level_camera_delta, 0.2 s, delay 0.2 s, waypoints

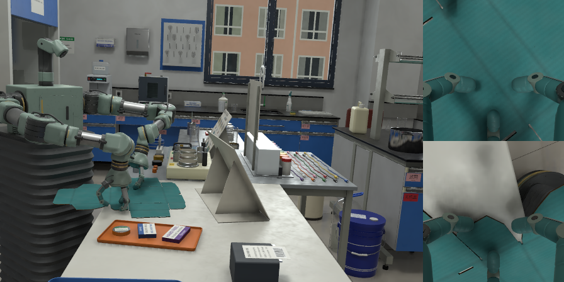R -327 528 1519, -9 99 10, -66 -14 74, 53, tips 0 -36 137, 29 17 135, -29 17 135. L -312 518 1728, -19 88 -43, -97 -23 -4, 51, tips 0 34 135, 29 -17 135, -29 -17 135. Base. Camera 1389, 1 17 98, 100 -5 0

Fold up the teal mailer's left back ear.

R501483506500500500498t500504498i499500500m500500500 L499513500496500502512t500500500i501500500m487485506 B500500500
